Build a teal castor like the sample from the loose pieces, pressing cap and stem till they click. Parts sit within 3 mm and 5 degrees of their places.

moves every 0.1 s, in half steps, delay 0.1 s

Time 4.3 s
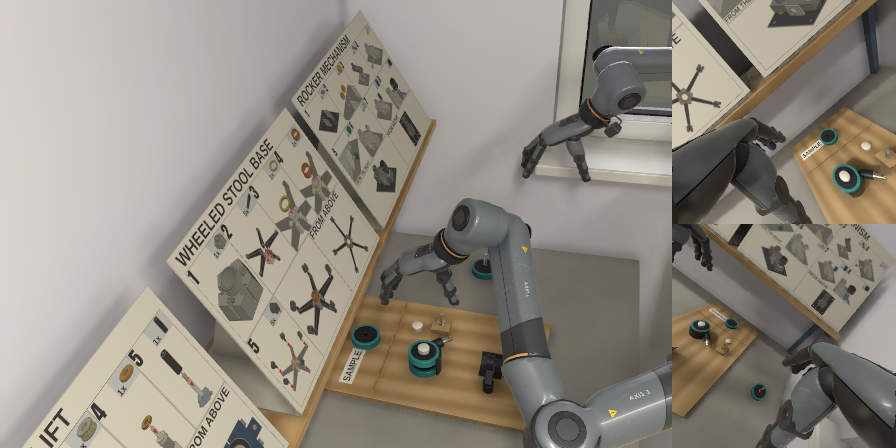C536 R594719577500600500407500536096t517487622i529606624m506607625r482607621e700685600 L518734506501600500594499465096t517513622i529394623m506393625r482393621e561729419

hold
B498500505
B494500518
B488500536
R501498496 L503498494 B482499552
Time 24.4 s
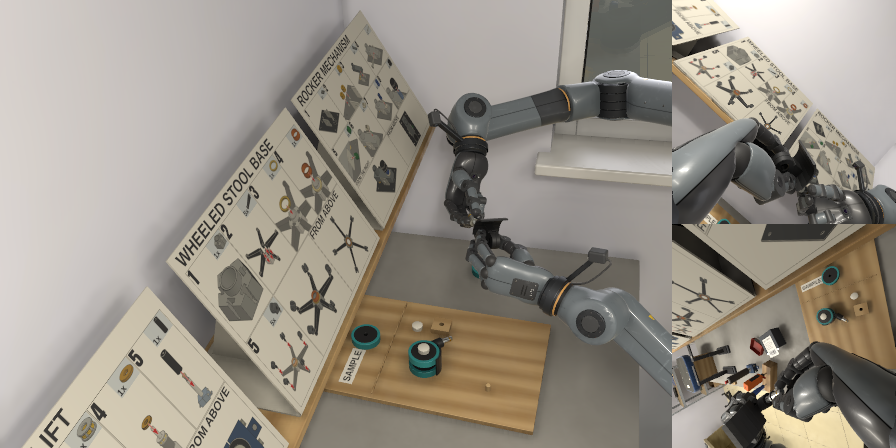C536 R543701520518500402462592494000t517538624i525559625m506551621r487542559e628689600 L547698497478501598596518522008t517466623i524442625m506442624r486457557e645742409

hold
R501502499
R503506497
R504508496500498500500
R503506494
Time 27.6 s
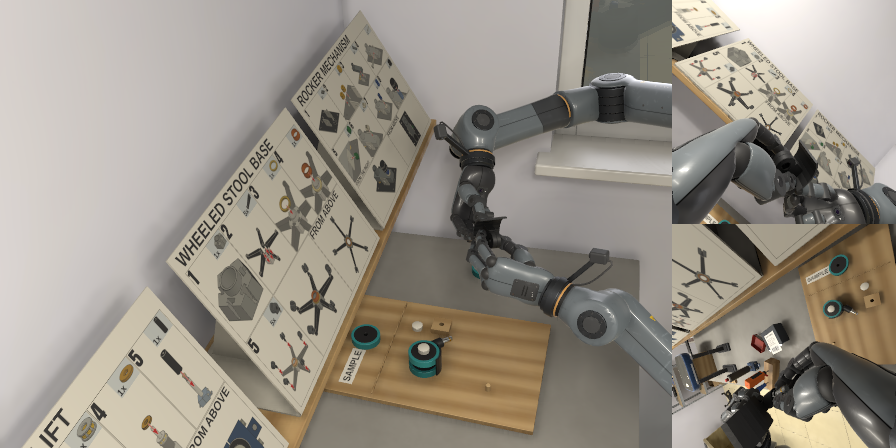C536 R545703510518501402462592494000t517539624i525560624m506551621r487542559e626690598 L547698496478501597596518522007t518467623i524442625m506444624r486457557e646742408

hold
hold
hold
R506494481
R507494477
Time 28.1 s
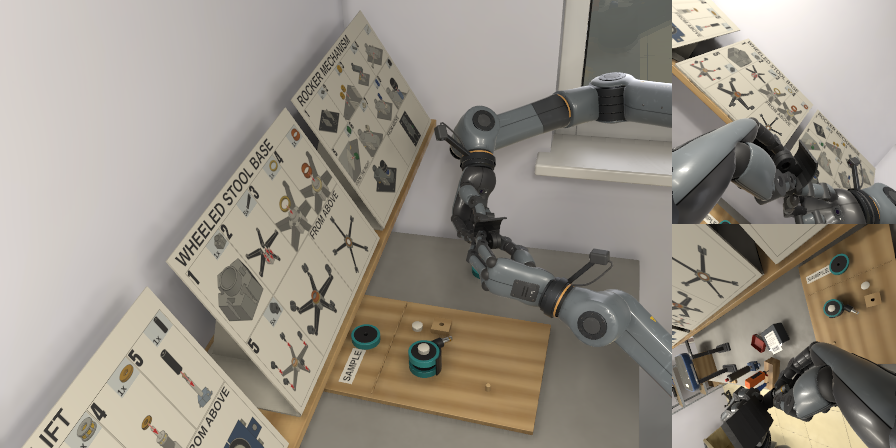C536 R545703509518501402462592494000t517540623i525560625m506551621r487542559e626690598 L547698496478501597596518522007t518467623i524442625m506444623r486457557e646742407

R507494477
Lt503468485i499517493m500514493
hold
hold
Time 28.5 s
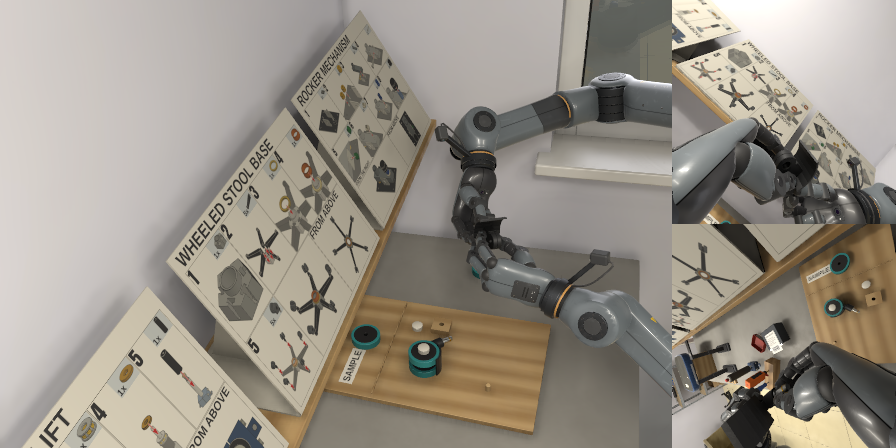C536 R545703508518501402462592494000t517541623i525561625m506551621r487542559e626690598 L547698495478501597596518522007t518466623i525442625m506444623r486457557e646741407

R504496496
R502496507
R501498514
R499498516
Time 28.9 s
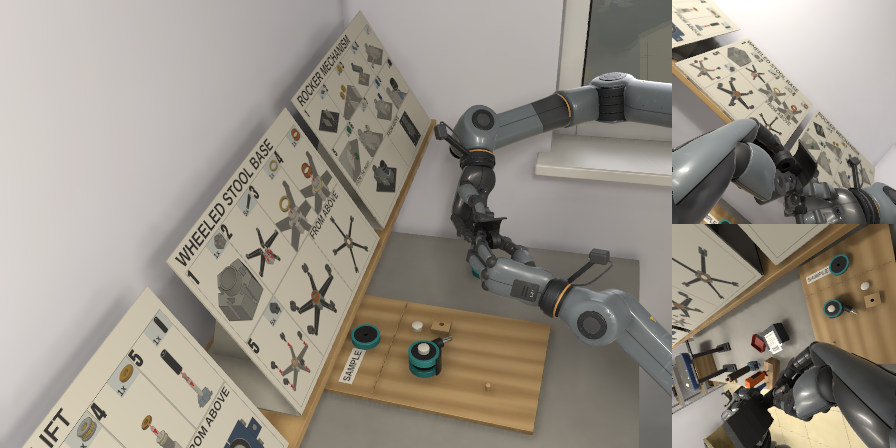C536 R545703511518501402462592493000t517540624i525560625m506551621r487542559e627690599 L547698497478501598596518522007t518466623i525442625m506443624r486457557e645742408

R498500514
R499500513
R499500510i499487495
Rt504513495
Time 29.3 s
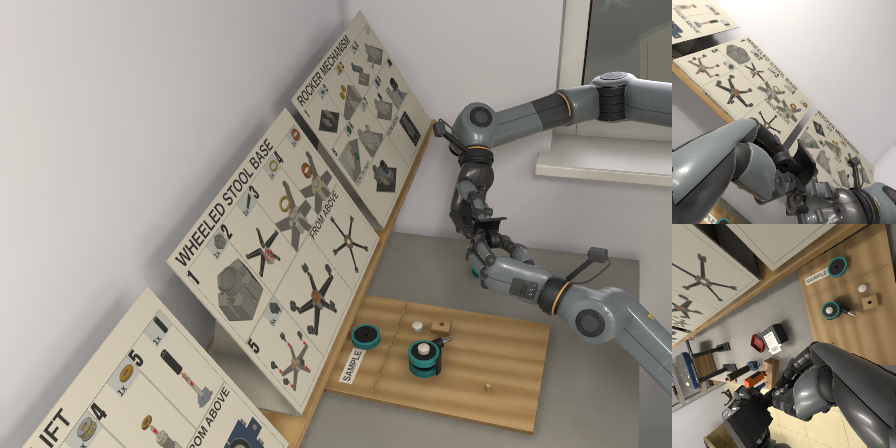C536 R545703513519500402462592493000t517539624i525559624m506551621r487542559e627689599 L547698498478501598596518521008t518466623i525442625m506443624r486457557e645742409

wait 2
L501498493499500501500t502483494i499509497m500508496
R497500506500502497500 Lt500499500i500501500m500501500
L501498493499498501500t500501500i500499500m500499500
R499502510 L501498490t500501500i500498500m500498500
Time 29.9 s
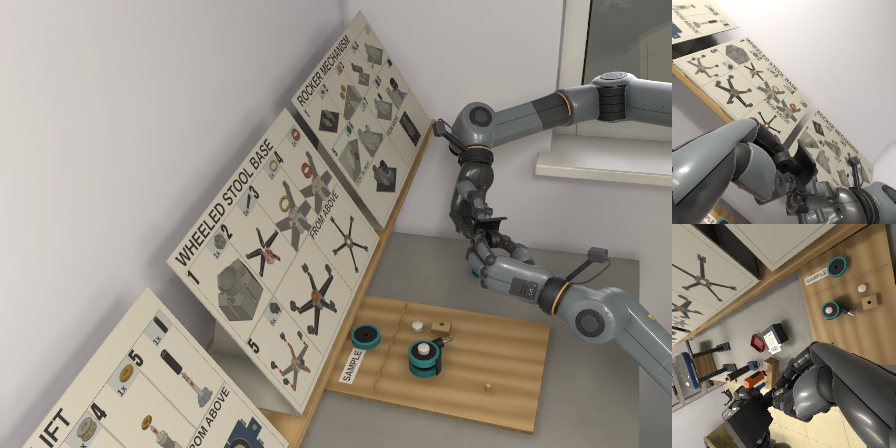C536 R545703513518500402463593493000t517538624i525559624m506551621r487542559e627689599 L547698498478501598596519521011t518468624i525441625m506442625r486457557e645742409

R496502526500500503500 L506498473500500500500t500501499i500498499m500498499
R493502537502498507500 L509498457500500497500t500502500i500498500m500497500
R494500530508496518500 L508496456495502493500t500508500i501492500m500491500r500501504
R497498516513496528500 L505496464489504488500t500512500i501487500m500486500r500501505
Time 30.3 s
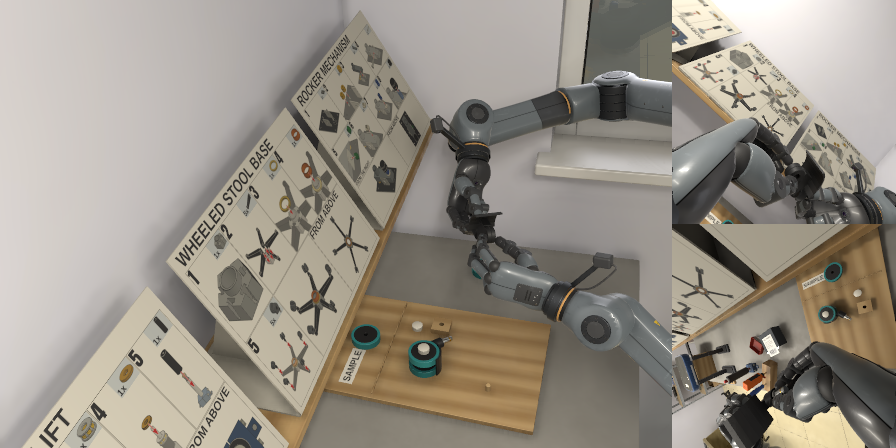C536 R544704519519502402459591494000t517539624i525559624m506551621r487542559e629689600 L548698491478502597596517522016t517471623i525438625m506439625r486457557e647739400

R495502506516496530500 L502502474481504483500t500515500i502484500m500483500r500501505
R494506503517494532500 L496508483475504477500t499516500i502483500m500483500r500501505
R494506500517494532500 L491512495475506474500t499517500i502483500m500483500r500501504
R494508497517496532500 L489516501473506476500t500518500i502483500m500483500r500501504e444428449
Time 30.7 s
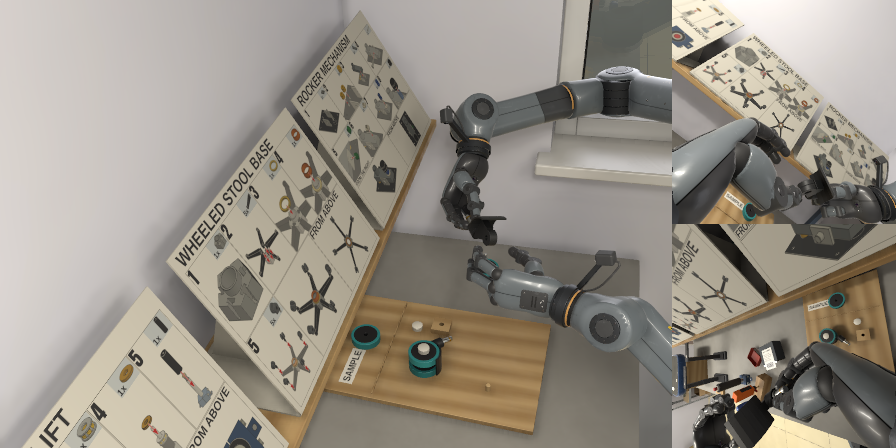C536 R543704520521517404441581502000t517539624i525559624m506551621r487542559e630688601 L548699486481517597598508517049t517486624i527420625m506421625r487459563e641731389

R496508496517496532500 L489516503473506476500t500513500i501487500m500487500e444428460
R497506494517494532500 L489516506473506476500e446432476
R497506494517494532500 L489514506473506476500e446438489
R497508494516494530500 L488516508473504476500m500499500e446442497
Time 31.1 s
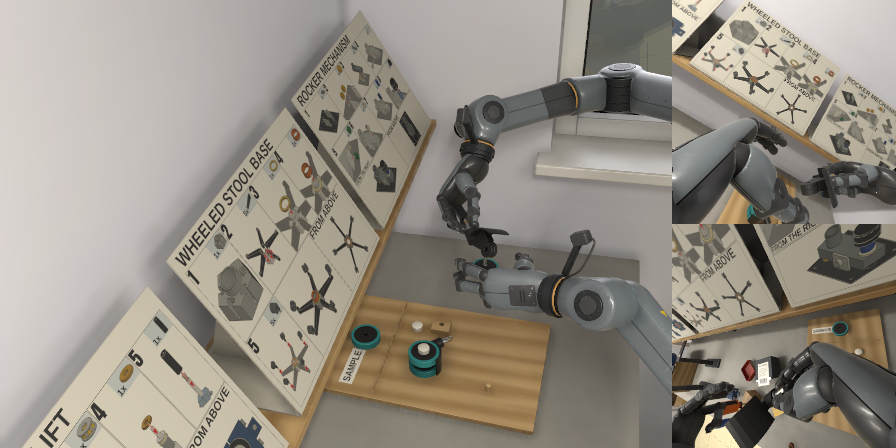C536 R542707520518534408423563508000t517539624i525559624m506551621r487542559e632686602 L546703487491538592599492513085t517504624i528402625m506403625r487460567e629716381

R497508494516496530500 L489516509473504476500
R498506493516496533500 L488516511473506476500
R500506492516494533500 L488516511473506476500
R498506493517494532500 L491514510473506476500
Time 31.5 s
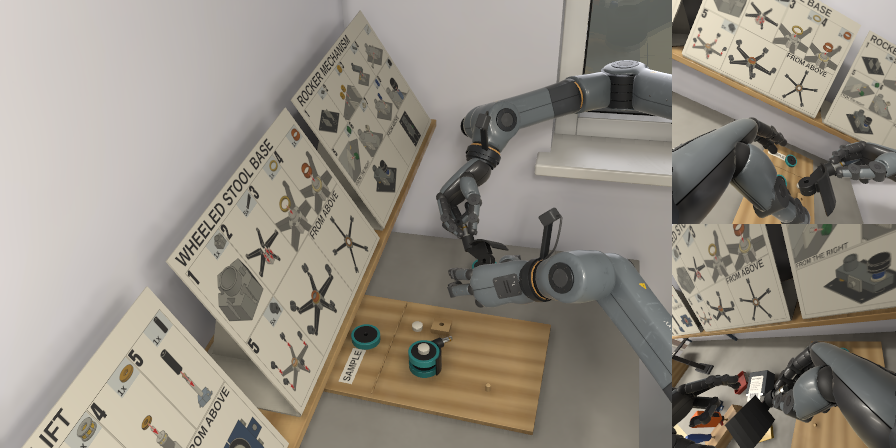C536 R541709518511551415408538511000t517539624i525559624m506551621r487542559e634685604 L543709489505558581596474512086t517505624i528402625m506402625r487460567e615702383

R498508493517496532500 L492516512473506476500
R498508493516496530500 L492516515475506477500
R498506493516494530500 L495512512481504483500
R498508493516494530500 L498508509485502487500
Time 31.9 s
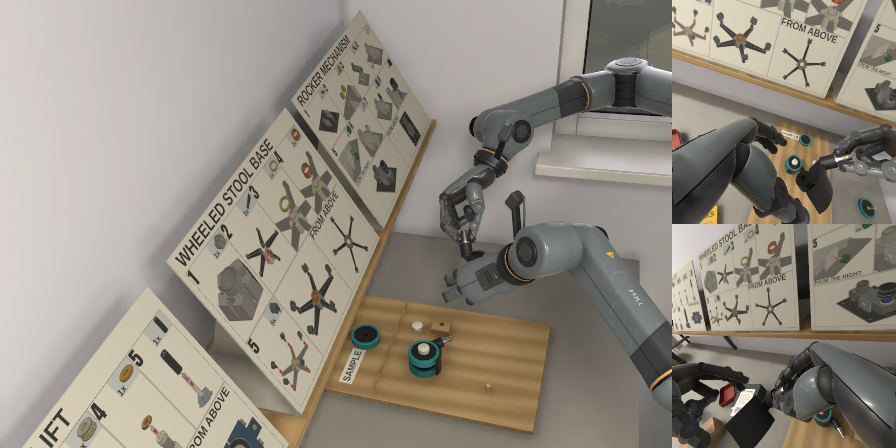C536 R539711517500563422401513511000t517539624i525559624m506551621r487542559e636685604 L542712491520570569590459514086t517505624i528402625m506402625r487460567e606695391

R500508492514496529500
R501506493511496524500 L501500501
R501502496508498512500
hold
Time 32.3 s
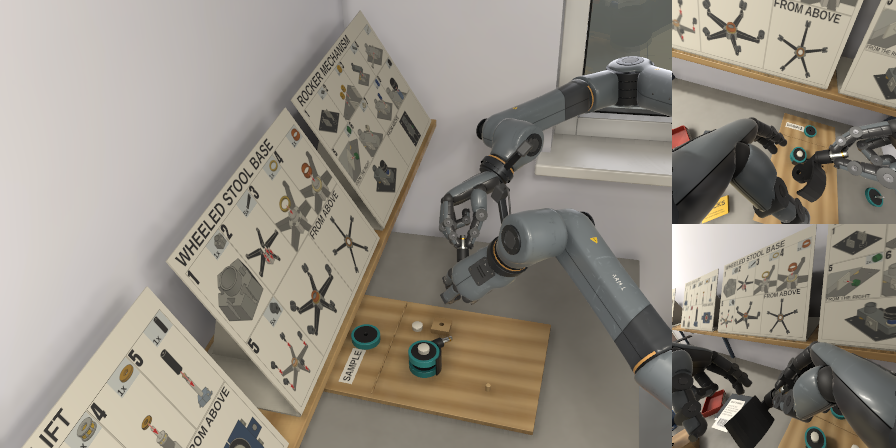C536 R539713516490570429400493507000t517539624i525559624m506551621r487542559e637684605 L542713492524572565588456516086t517505624i528402625m506402625r487460567e604694392

hold
hold
hold
hold
